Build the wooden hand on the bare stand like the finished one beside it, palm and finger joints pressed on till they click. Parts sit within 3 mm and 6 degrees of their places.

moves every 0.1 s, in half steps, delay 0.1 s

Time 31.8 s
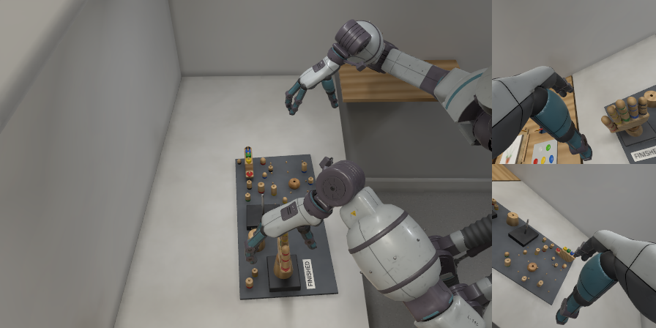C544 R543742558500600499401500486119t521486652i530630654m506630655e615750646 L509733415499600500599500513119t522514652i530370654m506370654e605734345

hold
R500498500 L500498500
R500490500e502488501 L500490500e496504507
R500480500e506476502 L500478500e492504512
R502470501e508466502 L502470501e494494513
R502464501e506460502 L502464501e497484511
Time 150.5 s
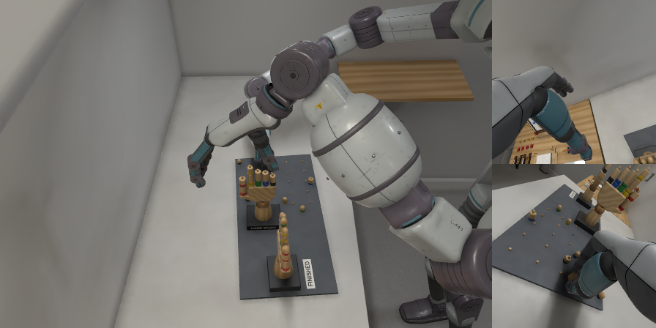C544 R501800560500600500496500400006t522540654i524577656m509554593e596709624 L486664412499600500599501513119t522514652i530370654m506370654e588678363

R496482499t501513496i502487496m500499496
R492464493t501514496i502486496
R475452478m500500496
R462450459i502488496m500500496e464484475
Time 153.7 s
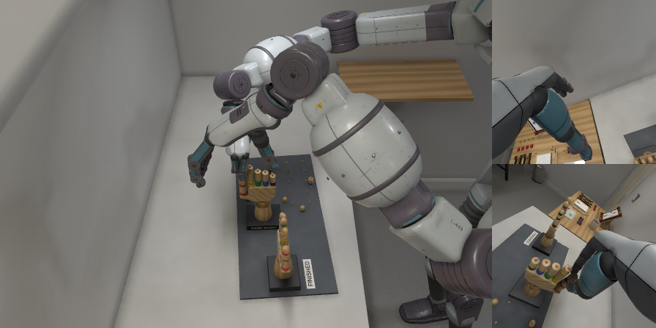C544 R485750495500600500497500400005t522541653i524576655m509556579e566695595 L486664412499600500599501513119t522514652i530370654m506370654e588677363

R500506500
R500506500
R500500500
hold
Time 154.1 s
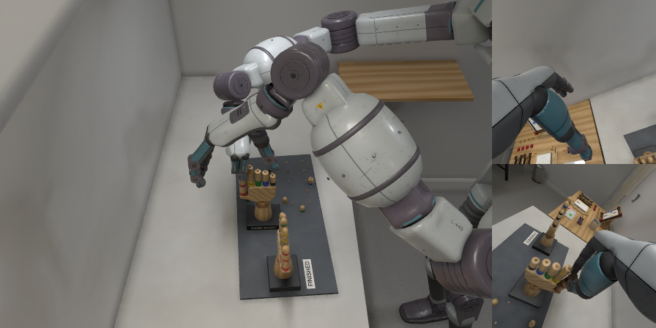C544 R485750495500600500497500400005t522541653i524576655m509556578e566695594 L486664412499600500599501513119t522514652i530370654m506370654e588677363

hold
hold
hold
hold
Rt502513496i502486496
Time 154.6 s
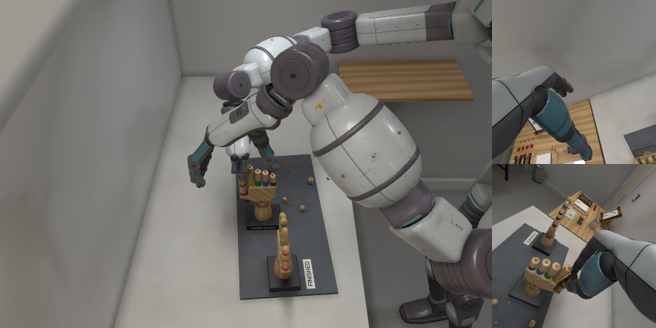C544 R485750495500600500497500400005t522541653i524576655m509556578e566695594 L486664412499600500599501513119t522514652i530370654m506370654e588677363

R500504500t502519494i503480493
R500506500502498501500t502520494
R500510500i504479493
R500512500t503520493
R500514500500500500500
R500516500
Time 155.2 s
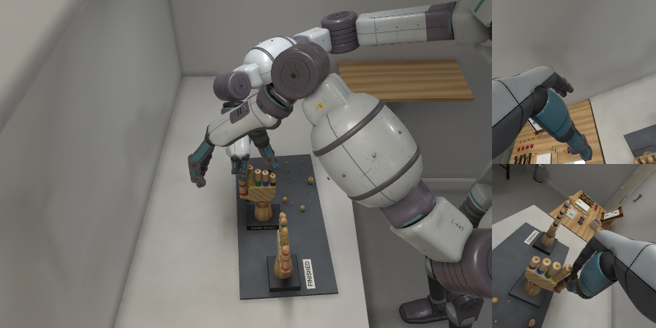C544 R485751495500600500498500400004t522542653i525576655m509556578e566695594 L486664412499600500599501513119t522514652i530370654m506370654e589677363

R500518500
R500520500
R500518500
R500518500
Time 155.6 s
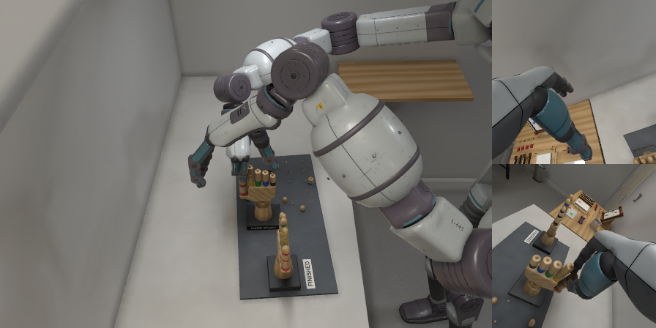C544 R485752495500600500498500400004t522542653i525576655m509556578e566696594 L486664412499600500599501513119t522514652i530370654m506370654e588678363

R500520500
R500502500 L496502499
Rt502521494
hold
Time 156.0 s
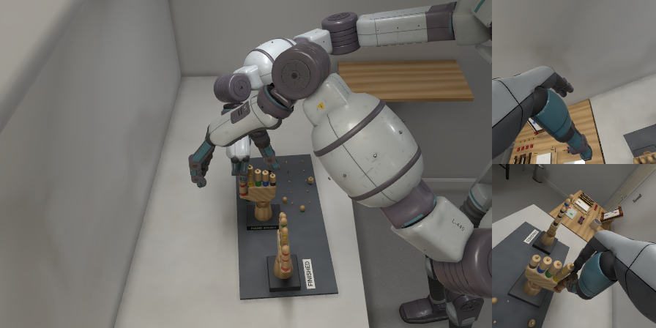C544 R485752495500600500498500400004t522541653i525575655m509556578e566696594 L486664412500600500599500513119t522514652i530370654m506370654e588678363

R500502500
L502498501
hold
R500504500t501511497i501489497
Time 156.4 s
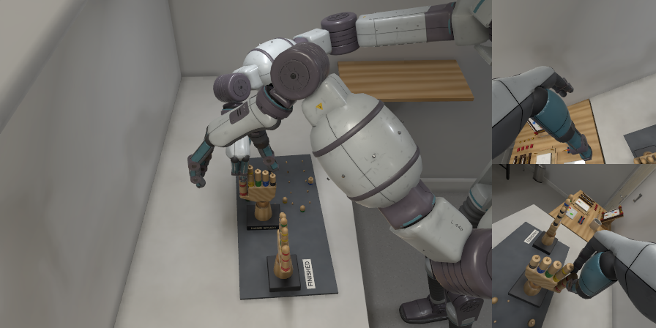C544 R485752495500600500498500400004t521541653i525575655m509556578e566696594 L486664412499600500599501513119t522514652i530370654m506370654e588678363

Rt501500500i500499500
Rt500499500i500501500
hold
Rt500500499i500501500
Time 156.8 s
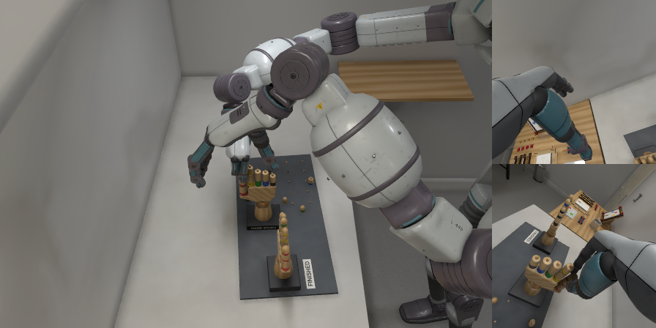C544 R485752495500600500498500400007t521539654i525577655m509556578e566696594 L486664412499600500599501513119t522514652i530370654m506370654e589678363

R500502500t500499500
Rt500495500i499505500m500500501
Rt501494500i499505499m500499506
Rt500497500m500500507
